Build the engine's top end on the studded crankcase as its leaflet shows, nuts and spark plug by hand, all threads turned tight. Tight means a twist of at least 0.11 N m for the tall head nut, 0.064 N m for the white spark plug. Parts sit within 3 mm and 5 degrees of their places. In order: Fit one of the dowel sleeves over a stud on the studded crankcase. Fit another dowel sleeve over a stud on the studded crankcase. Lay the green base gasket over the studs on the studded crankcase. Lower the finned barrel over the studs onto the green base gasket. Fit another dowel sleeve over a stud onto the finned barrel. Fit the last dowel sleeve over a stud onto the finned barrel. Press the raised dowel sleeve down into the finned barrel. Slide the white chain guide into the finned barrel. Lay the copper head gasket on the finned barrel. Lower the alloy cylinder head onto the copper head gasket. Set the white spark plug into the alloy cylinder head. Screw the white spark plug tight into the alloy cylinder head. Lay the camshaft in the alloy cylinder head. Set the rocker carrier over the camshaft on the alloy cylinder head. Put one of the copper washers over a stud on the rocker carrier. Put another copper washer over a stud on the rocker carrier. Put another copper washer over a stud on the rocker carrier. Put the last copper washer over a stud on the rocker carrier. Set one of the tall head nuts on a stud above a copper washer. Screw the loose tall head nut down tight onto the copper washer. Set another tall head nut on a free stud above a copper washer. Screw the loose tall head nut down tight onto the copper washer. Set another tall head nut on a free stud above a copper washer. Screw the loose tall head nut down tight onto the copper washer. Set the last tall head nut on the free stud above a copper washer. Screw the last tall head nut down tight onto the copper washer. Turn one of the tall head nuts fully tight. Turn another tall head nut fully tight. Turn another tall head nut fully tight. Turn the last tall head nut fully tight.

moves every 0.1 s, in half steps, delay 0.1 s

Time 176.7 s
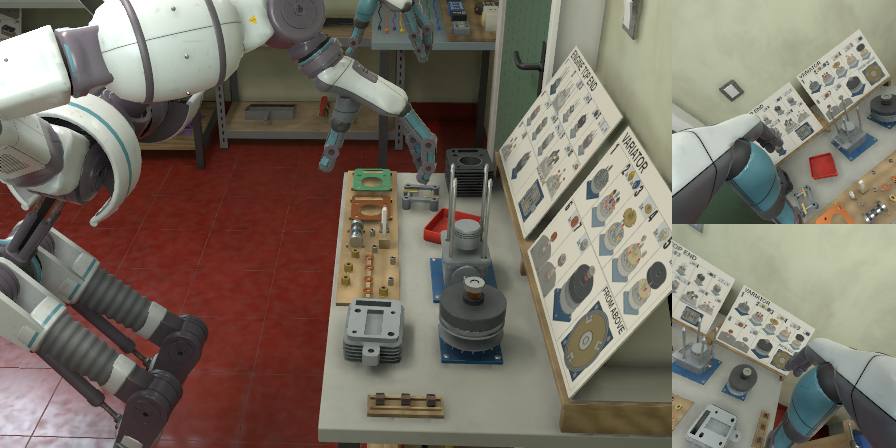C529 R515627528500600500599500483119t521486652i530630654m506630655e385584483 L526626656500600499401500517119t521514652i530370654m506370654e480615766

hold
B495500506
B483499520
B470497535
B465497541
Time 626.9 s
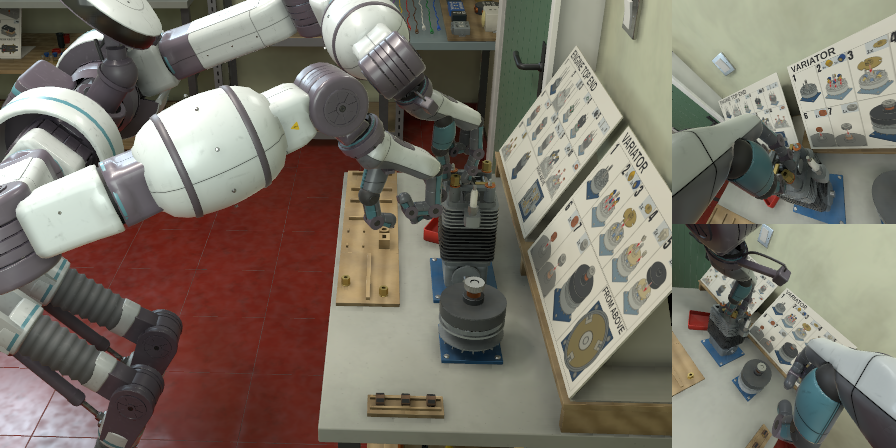C529 R525649519500600501596500529009t524537633i526579635m509554593e398623471 L553660585504600502415504447000t508453653i537428655m509444587e489606679

Lt514506500i487494500
Lt510502500i491499500
Lt506496499i497505499
Lt502490498i500510498
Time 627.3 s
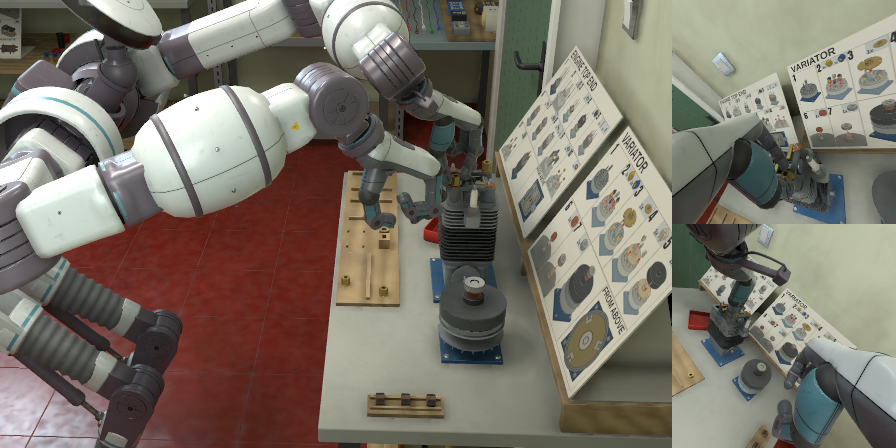C529 R525649519500600501596500529009t524537633i526579635m509554593e398623471 L553660585504600502415504447007t522460653i524422655m509444587e489606679

Lt501489498i501511498
Lt498491498
Lt498491498i502509498
Lt497490497i503510497
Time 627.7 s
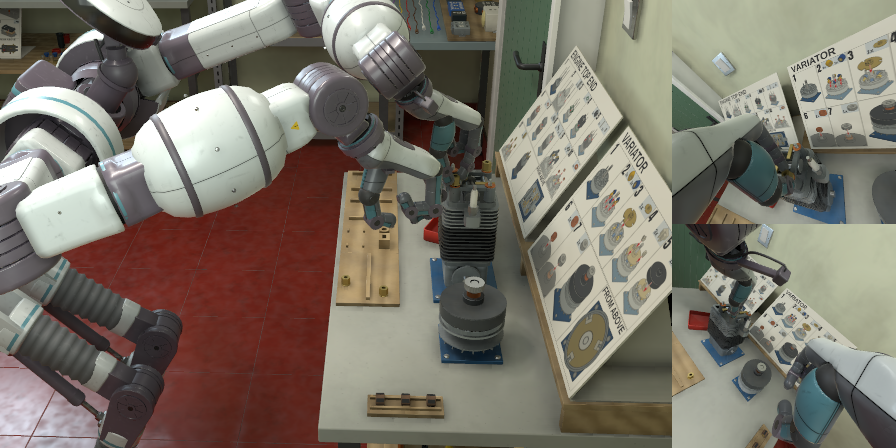C529 R525649519500600501596500529009t524537633i526579635m509554593e398623471 L553660585504600502415504447002t523456653i524425655m509444587e489606679

Lt497490498i505510497
Lt496489498i505511497
Lt497488498i505511497
Lt498488498i503511497
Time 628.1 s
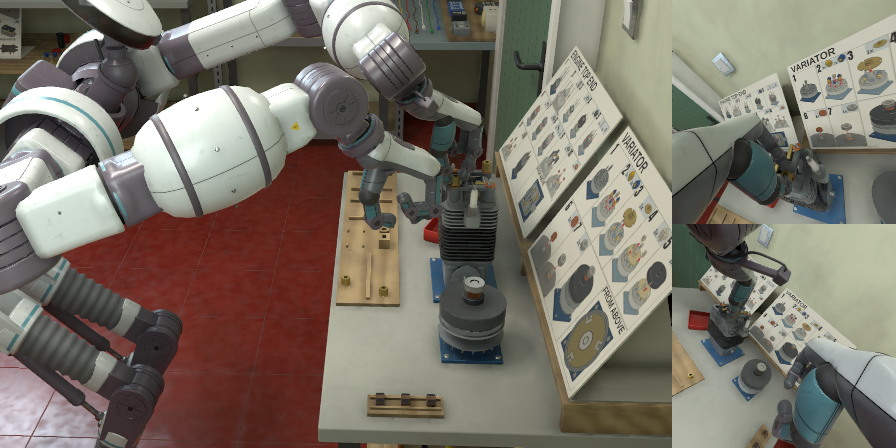C529 R525649519500600501596500529009t524537633i526579635m509554593e398623471 L553660585504600502415504447000t518455653i529427655m509444587e489606679

Lt499488498i502511497
Li500511497
Lt496498500i503502500
Lt495501500i505499500
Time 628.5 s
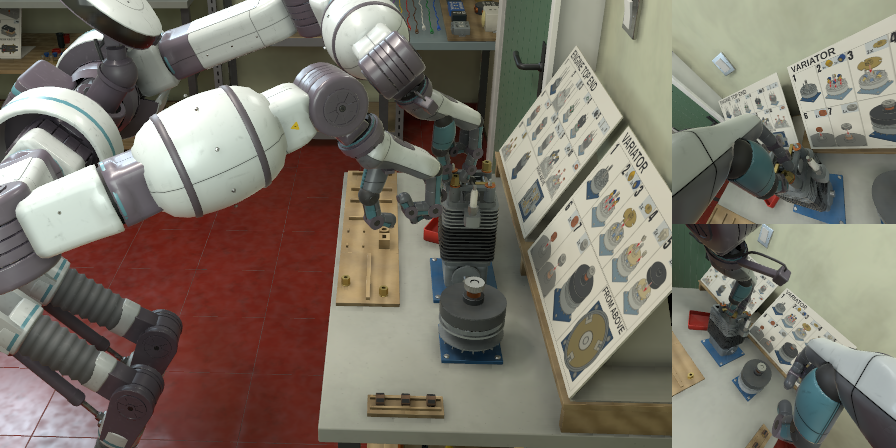C529 R525649519500600501596500529009t524537633i526579635m509554593e398623471 L553660585504600502415504447000t512452653i534430655m509444587e489606679

Lt496502500i503497500
Lt502505500i498494500
Lt509508500i491493500
Lt514507500i487494500
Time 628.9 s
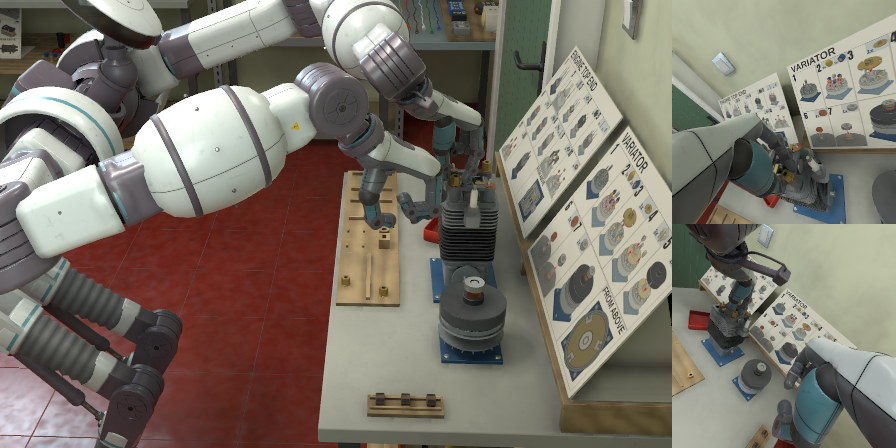C529 R525649519499600501596500529009t524537633i526579635m509554593e398623471 L553660585504600502415504447000t508453653i537427655m509444587e489606679

Lt512504499i489497500
Lt507498499i494502499
Lt503492498i499508498
Lt501489498i501511498
